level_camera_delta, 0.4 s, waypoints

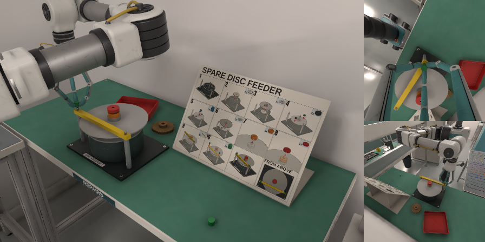R -343 467 901, 0 100 0, 62 0 79, 14, tips 0 -14 199, 11 6 199, -12 7 199. Base. Camera 627, 0 51 86, 100 0 0

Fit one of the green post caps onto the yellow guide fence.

R498511501500500500486t500505499i494498498m506496498 B500500500
